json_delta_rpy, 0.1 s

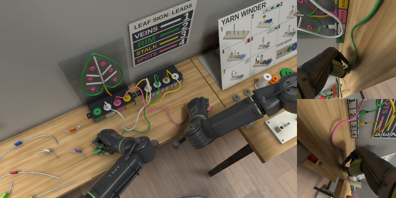R 492 -209 13, -2 -71 -71, 100 -3 1, 2, tips 15 35 124, 15 61 126, 6 43 74, -10 40 66, -21 39 59. L 534 217 13, 1 71 -71, -100 0 -1, 2, tips 15 -35 124, 16 -59 126, 6 -44 74, -10 -40 65, -21 -40 59. Base. Camera 265 149 858, 40 -19 -90, -45 -89 -1

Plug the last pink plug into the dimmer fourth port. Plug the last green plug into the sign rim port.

{"right": {"position": {"x": 2.7, "y": 0.6, "z": 7.8}, "rotation": {"roll": 1.5, "pitch": -0.2, "yaw": 0.0}, "grip": 0.00}, "left": {"position": {"x": 2.2, "y": -0.7, "z": 8.3}, "rotation": {"roll": -1.5, "pitch": -0.3, "yaw": 0.2}, "grip": 0.00, "index": {"index_x": -0.3, "index_y": -1.1, "index_z": 0.6}, "middle": {"middle_x": 0.0, "middle_y": -0.1, "middle_z": -1.2}}}
